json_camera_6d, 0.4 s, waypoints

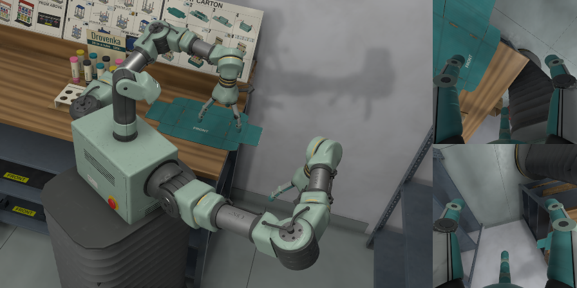R 245 167 1371, -14 60 79, -50 -73 47, 142, tips 0 -82 147, 71 41 147, -71 41 147. L 20 -96 1644, -11 73 68, 70 54 -47, 142, tips 0 82 147, 71 -41 147, -71 -41 147. Base. Camera 1232, 11 -73 -68
{"right": {"position": [0.245, 0.167, 1.371], "rotation": [-0.857, 0.326, -0.398, -0.495, -0.732, 0.468], "gripper": 0.142, "thumb": [0.000, -0.082, 0.147], "index": [0.071, 0.041, 0.147], "middle": [-0.071, 0.041, 0.147]}, "left": {"position": [0.020, -0.096, 1.644], "rotation": [0.706, -0.422, 0.569, 0.700, 0.538, -0.469], "gripper": 0.142, "thumb": [0.000, 0.082, 0.147], "index": [0.071, -0.041, 0.147], "middle": [-0.071, -0.041, 0.147]}, "base": [0.000, 0.000, 0.000]}

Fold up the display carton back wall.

{"right": {"position": [0.224, 0.184, 1.396], "rotation": [-0.894, 0.270, -0.358, -0.397, -0.847, 0.354], "gripper": 0.142, "thumb": [0.000, -0.082, 0.147], "index": [0.071, 0.041, 0.147], "middle": [-0.071, 0.041, 0.147]}, "left": {"position": [0.020, -0.096, 1.644], "rotation": [0.706, -0.422, 0.569, 0.700, 0.539, -0.468], "gripper": 0.142, "thumb": [0.000, 0.082, 0.147], "index": [0.071, -0.041, 0.147], "middle": [-0.071, -0.041, 0.147]}, "base": [0.000, 0.000, 0.000]}
